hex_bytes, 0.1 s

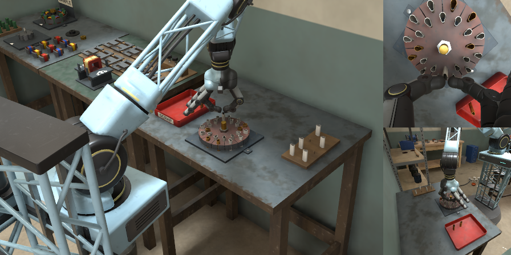R 49 909 1495, 0 100 0, -99 0 12, 3, tips 0 -15 158, 30 124 158, 0 11 160, -30 121 160. Camera 1814, -4 54 84, 100 7 0

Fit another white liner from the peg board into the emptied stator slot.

804806829800800800FFF80080D8018008008008007F37FE800800800
